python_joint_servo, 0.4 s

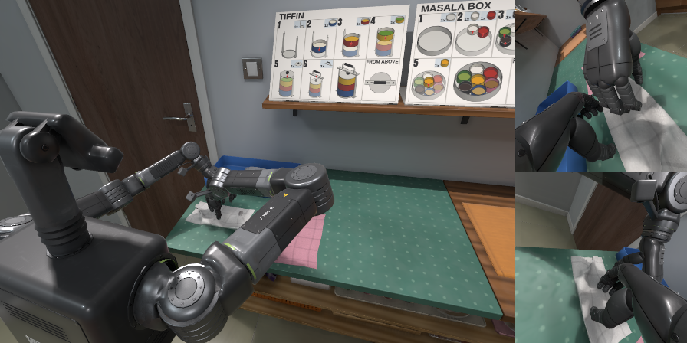R joints 105 26 -110 104 68 -41 42, 493 13 842, 0 1 -100, 66 75 0, 36, tips 15 21 124, 21 72 125, 4 73 125, -12 73 122, -28 74 109. L joints 72 16 -53 63 85 -79 -52, 587 36 834, 0 -2 -100, -5 100 -2, 66, tips 15 -7 124, 21 -87 125, 4 -87 125, -13 -88 121, -28 -89 109. Torso joints 216. Base. Camera -145 -432 1509, 77 32 -55, 34 -94 -7
right.servo_j([1.839, 0.459, -1.928, 1.821, 1.193, -0.712, 0.738])
right.gripper.move(0.036)
right.move_thumb(0.015, 0.021, 0.124)
right.move_index(0.021, 0.072, 0.125)
right.move_middle(0.004, 0.073, 0.125)
right.move_ring(-0.012, 0.073, 0.122)
right.move_little(-0.028, 0.074, 0.109)
left.servo_j([1.265, 0.282, -0.922, 1.093, 1.475, -1.383, -0.905])
left.gripper.move(0.066)
left.move_thumb(0.015, -0.007, 0.124)
left.move_index(0.021, -0.087, 0.125)
left.move_middle(0.004, -0.087, 0.125)
left.move_ring(-0.013, -0.088, 0.121)
left.move_little(-0.028, -0.089, 0.109)
torso.move(0.216)
base.move(0.000, 0.000, 0.000)

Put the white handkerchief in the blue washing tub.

right.servo_j([1.823, 0.411, -1.920, 1.850, 1.061, -0.803, 0.975])
right.move_ring(-0.013, 0.073, 0.122)
left.servo_j([1.269, 0.235, -0.940, 1.051, 1.450, -1.366, -0.901])
left.move_thumb(0.016, -0.006, 0.124)
left.move_index(0.021, -0.088, 0.125)
left.move_little(-0.028, -0.088, 0.110)
torso.move(0.218)
